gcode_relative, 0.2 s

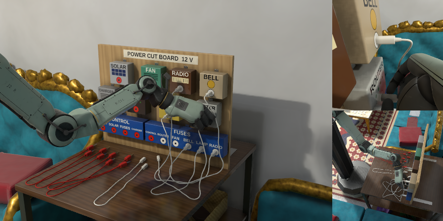R 787 -333 192, 64 -15 -75, -13 -99 8, 2, tips 22 42 128, 24 72 130, 8 52 83, -14 49 74. Base. Camera -472 -948 694, 81 50 -31, 52 -85 -1

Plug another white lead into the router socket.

G91 G1 X-17.7 Y-0.6 Z18.5 A0.0 B0.0 C0.0 S11.7
M100 (thumb) -0.1 -1.3 0.5
M100 (index) -1.2 1.4 -0.2
M100 (middle) 0.0 -1.0 4.7
M100 (ring) -0.8 0.1 5.0
